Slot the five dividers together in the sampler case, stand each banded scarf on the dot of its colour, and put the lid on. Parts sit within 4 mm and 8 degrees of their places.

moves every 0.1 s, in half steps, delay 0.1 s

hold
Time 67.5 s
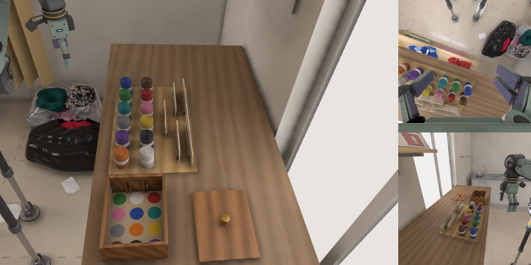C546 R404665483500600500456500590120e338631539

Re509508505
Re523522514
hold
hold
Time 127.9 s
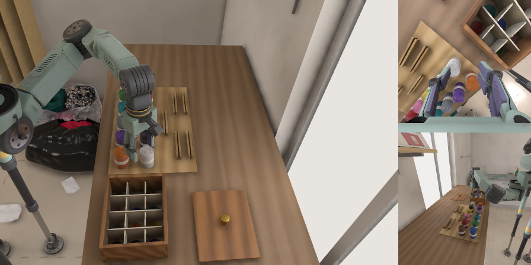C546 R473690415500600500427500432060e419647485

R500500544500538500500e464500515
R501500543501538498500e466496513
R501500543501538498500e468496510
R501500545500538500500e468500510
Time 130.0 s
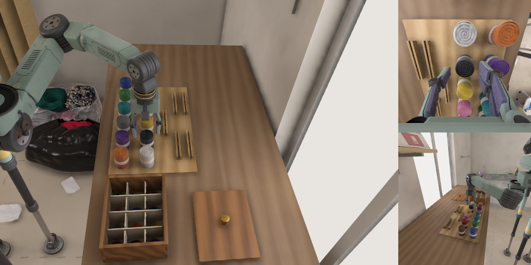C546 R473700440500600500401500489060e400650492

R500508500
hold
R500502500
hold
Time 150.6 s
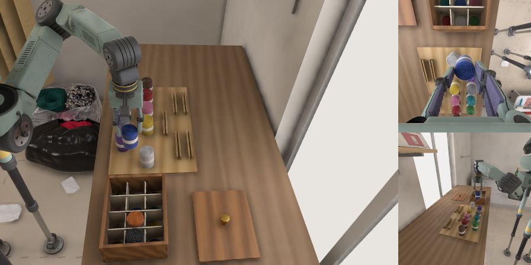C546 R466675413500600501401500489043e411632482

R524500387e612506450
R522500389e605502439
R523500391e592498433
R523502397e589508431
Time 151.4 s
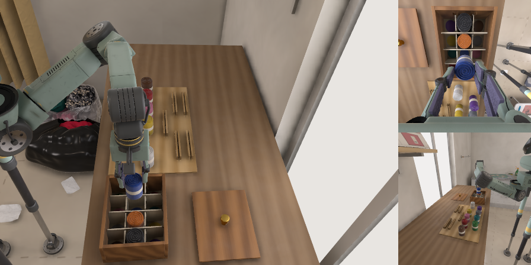C546 R473678376500600501401500489043e445634459

R500514500
hold
hold
hold
R500504500
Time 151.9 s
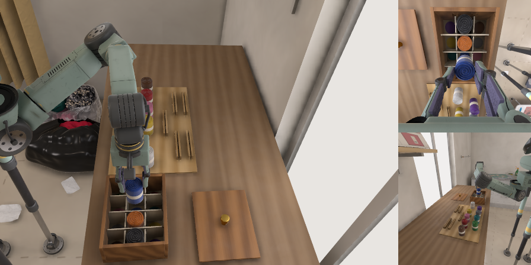C546 R473680375500600500401500489043e445635460

R502512501
R502524501
R500534500
R500542500
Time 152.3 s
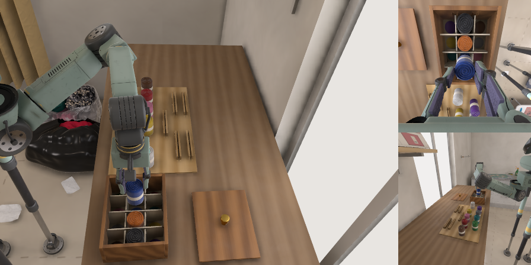C546 R473684376500600500401500489043e445637460

R500544500
R500544500
R500542500
R500538500
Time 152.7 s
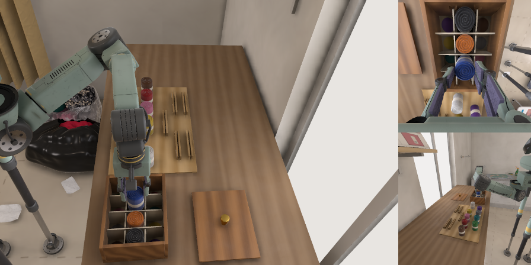C546 R473693376500600500401500489043e447641461

R500532500
R500524500
R500518500
R500512500
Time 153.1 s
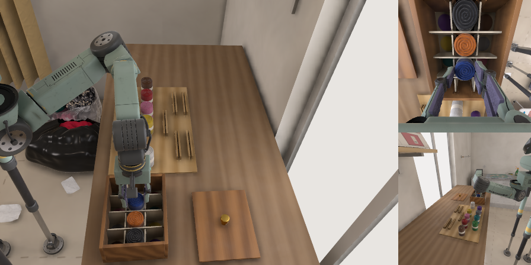C546 R473699376500600500401500489043e447643462

R498508499499500502510
R498504499500500500507
R500500500500500500500
hold
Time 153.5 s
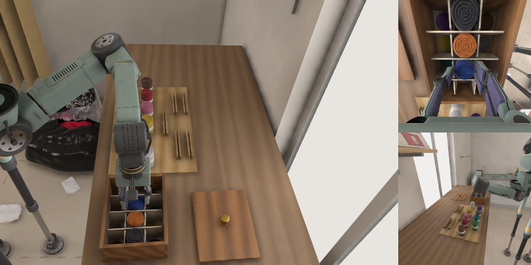C546 R473701375500600500401500489050e447643462

hold
hold
R500488500500500500510
R500472503
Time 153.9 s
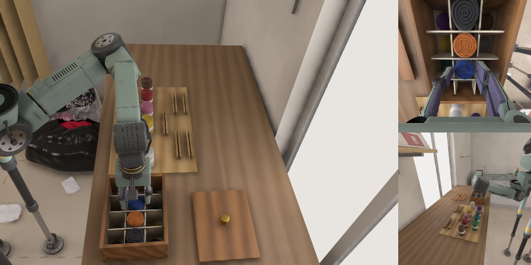C546 R473700376500600500401500489051e447643462

R500454518
R502446541
R504460571
R505484598
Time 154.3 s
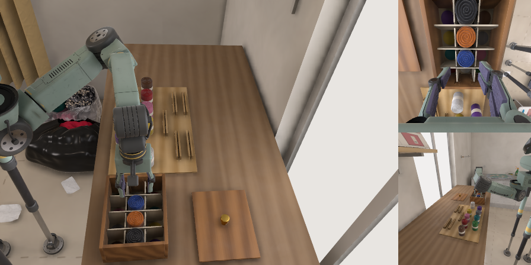C546 R474690384500600500401500489060e441641467

R505498610
R505500613
R505500613
R504502608
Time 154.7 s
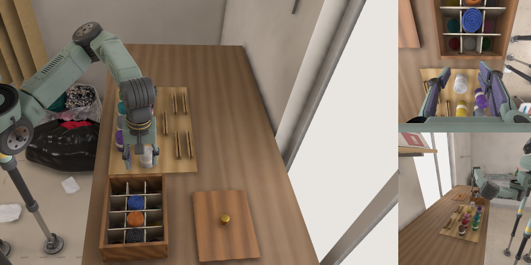C546 R475690407500600499401500489060e426647481

R504508589e433498533
R503512565e444484521
R502516541e467492512
R502518517e486504507
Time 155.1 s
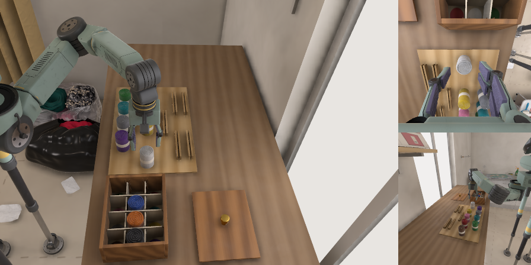C546 R475692422500600500401500489060e415647487

R500514503e499504502
hold
hold
hold
R501510498
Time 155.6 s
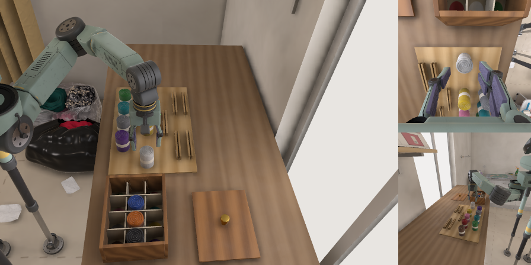C546 R475694422500600500401500489060e414648487

R501522498
R500530500
R500532500
R500524500
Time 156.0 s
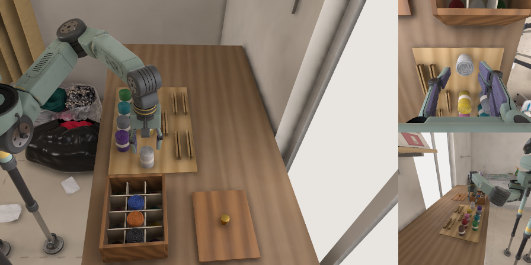C546 R476699422499600500401499489060e415650488

R500516500501500498478
R500510500
hold
hold
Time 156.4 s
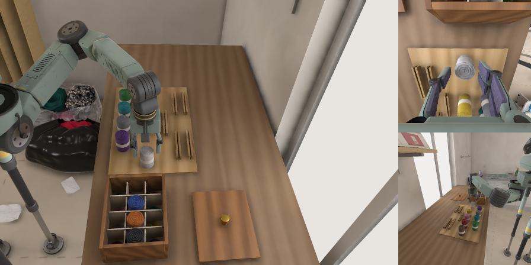C546 R476702422500600501401500489052e415651488

hold
hold
hold
R500500500500500500493
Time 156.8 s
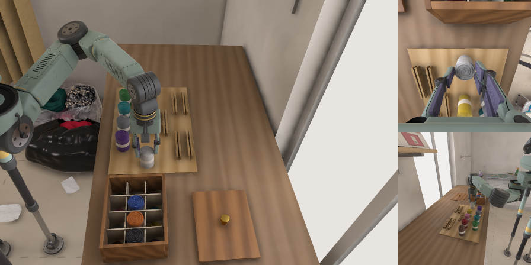C546 R476702422500600501401500489043e415651488

R500500500500500500504
hold
hold
R500488500
R500474500
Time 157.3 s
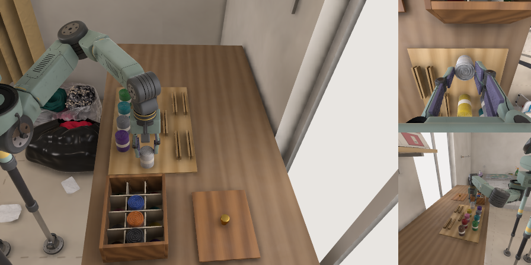C546 R476702422500600501401500489043e415651488

R500450500
R500430500
R499414494
R498412483
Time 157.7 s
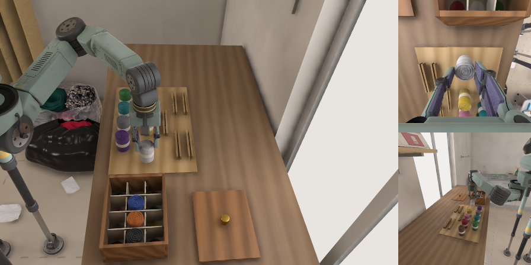C546 R475690422500600500401500489043e415644486

R496426461
R495444441
R493468421
R490486406
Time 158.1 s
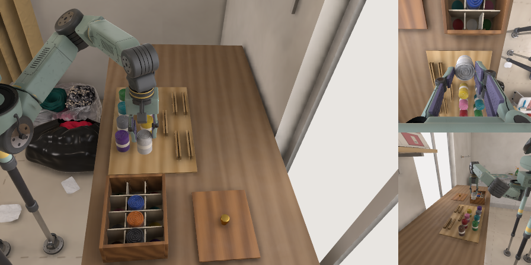C546 R475675413500600501401500489043e421635479

R488496402
R490502406e565500456
R492514425497500500500e560518469
R494526448
